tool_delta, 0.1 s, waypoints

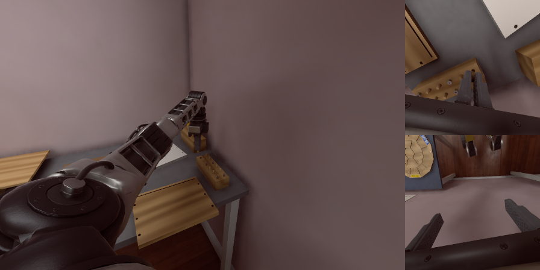R 336 -48 -37, 0 100 0, -60 0 80, 110. L -20 384 646, 0 100 0, 23 0 97, 6. Base. Head 53 27. Camera 1248, 0 45 89, 100 0 0

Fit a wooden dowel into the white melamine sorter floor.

R501500500 L535485489500500477494 B500500499 E499500
